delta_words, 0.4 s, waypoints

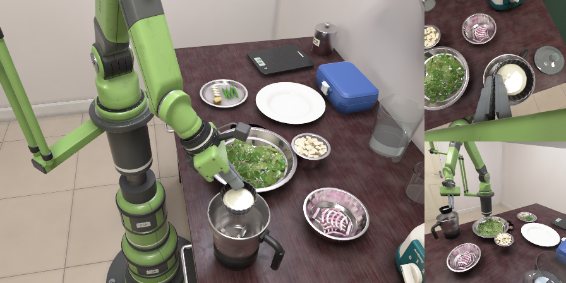R 58 584 494, 55 83 -7, 8 -13 -99, 4. Camera 771, 0 68 73, 100 0 0

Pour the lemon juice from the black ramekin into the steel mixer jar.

R right 4 up 11 away 9 tipaway 17 cw 2 tipright 5 close 4
